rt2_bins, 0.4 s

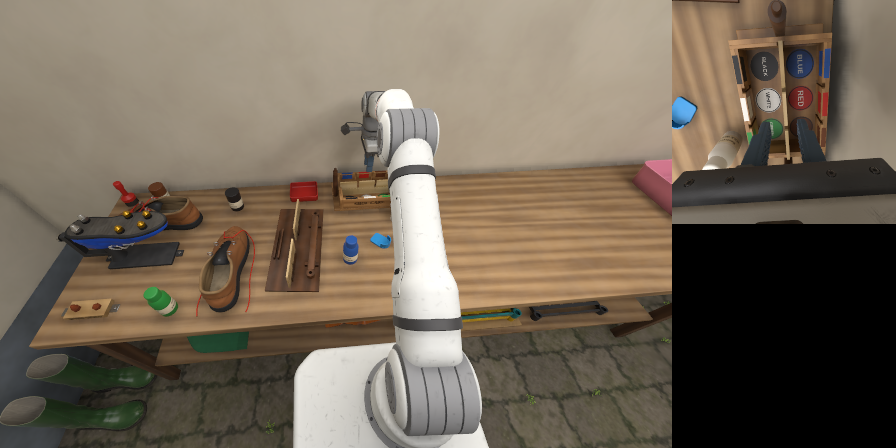R 772 -40 155, 1 0 -100, 100 2 1, 31. Base. Head -5 50. Camera 0 143 761, 64 -6 -77, -9 -100 0

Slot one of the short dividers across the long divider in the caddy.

0 107 164 152 128 129 179 175 128 128 128 128 128
